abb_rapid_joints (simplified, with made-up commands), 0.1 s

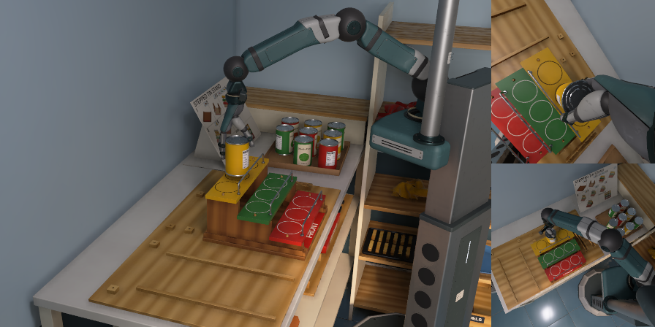R joints -57 49 67 64 16, 360 507 274, -46 -40 -80, 60 52 -61, 84, tips 18 33 127, 24 131 110, 4 133 117. Torso joints 805. Base. Camera -896 1641 969, 68 -61 -41, -67 -75 1
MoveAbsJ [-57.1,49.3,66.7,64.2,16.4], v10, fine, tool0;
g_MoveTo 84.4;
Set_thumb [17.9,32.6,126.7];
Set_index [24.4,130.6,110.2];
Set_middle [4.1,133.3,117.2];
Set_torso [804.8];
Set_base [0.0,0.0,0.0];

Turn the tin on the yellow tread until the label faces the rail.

MoveAbsJ [-57.1,48.4,68.4,63.0,25.9], v80, fine, tool0;
g_MoveTo 69.1;
Set_thumb [20.4,59.2,118.3];
Set_index [22.9,119.9,117.2];
Set_middle [4.0,133.1,117.3];
